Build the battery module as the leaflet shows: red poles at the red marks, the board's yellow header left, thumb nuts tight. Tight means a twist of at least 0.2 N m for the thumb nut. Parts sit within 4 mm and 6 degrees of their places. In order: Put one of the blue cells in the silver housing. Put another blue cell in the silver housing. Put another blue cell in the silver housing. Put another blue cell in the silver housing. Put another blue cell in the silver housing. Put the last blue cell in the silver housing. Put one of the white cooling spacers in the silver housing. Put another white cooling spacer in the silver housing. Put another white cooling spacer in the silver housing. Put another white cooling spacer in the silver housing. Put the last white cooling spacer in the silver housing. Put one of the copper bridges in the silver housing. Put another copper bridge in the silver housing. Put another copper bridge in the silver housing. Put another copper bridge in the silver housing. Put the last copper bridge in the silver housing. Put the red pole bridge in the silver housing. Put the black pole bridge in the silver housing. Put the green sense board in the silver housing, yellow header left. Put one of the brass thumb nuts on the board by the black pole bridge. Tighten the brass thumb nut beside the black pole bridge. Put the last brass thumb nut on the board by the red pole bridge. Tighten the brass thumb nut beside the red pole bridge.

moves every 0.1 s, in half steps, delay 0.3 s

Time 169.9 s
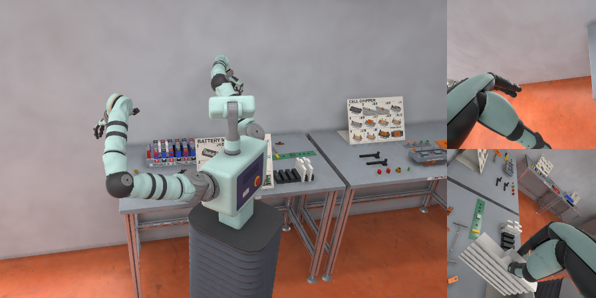C532 R517721755500600500597500474003t513530604i513552605m506538553e498677686 L399694566499600500588501453081t513510603i518411604m503410605e433692494

B506494568
R503496497 B506494563
B506495557
B505496550
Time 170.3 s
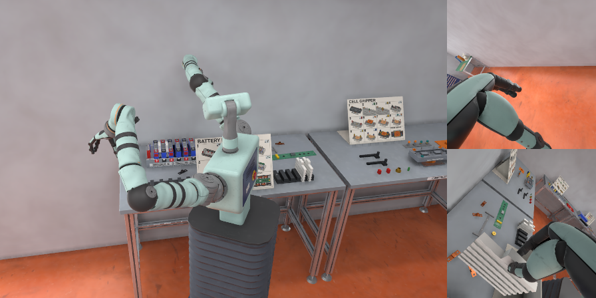C532 R477721754500600500600500496003t513530604i513552605m506538553e474677682 L405694542500600500597500474081t513510603i518411604m503410605e454692480

B504496542
B503497533
B502498523
B501499514
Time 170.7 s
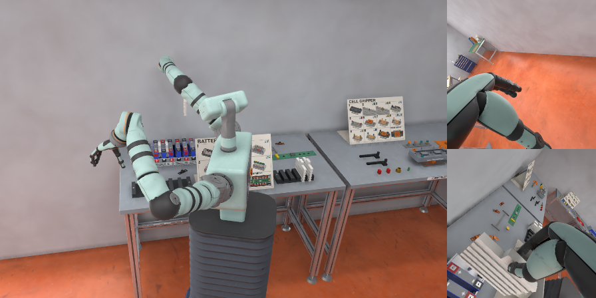C532 R450721747500600500599500512003t512530604i513552605m506538553e458677677 L412694527499600500599501490081t513510603i518411604m503410605e470692474

hold
hold
hold
hold
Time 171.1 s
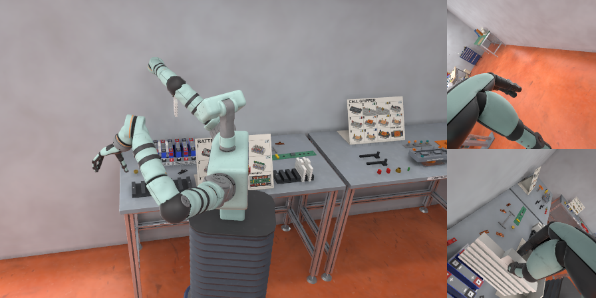C532 R442721744500600500599500517003t512530604i513552605m506538553e454677674 L415694522499600500600501495081t513510603i518411604m503410605e476692472

R503500499
R501518498e487514494
R499538497e476526489
R498556499
